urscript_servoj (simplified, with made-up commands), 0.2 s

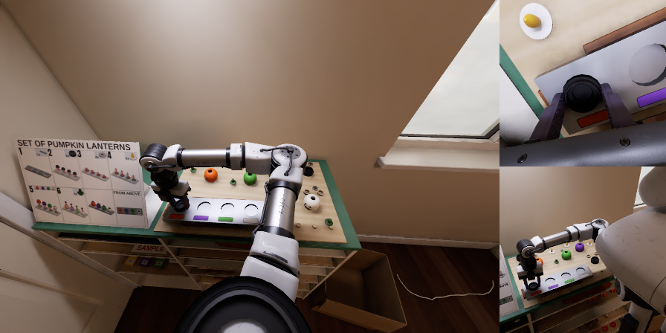R joints 28 92 -89 114 -88 90 -74, 636 216 922, 1 -1 -100, -34 -94 1, 47. Torso joints 651. Base. Camera 253 -8 1448, 73 -7 -68, -9 -100 0
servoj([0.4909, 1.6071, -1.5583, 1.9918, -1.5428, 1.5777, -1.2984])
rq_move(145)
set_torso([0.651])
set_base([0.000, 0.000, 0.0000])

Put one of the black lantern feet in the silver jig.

servoj([0.4909, 1.6056, -1.5606, 1.9913, -1.5445, 1.5757, -1.2988])
rq_move(168)
set_base([0.000, 0.000, 0.0001])
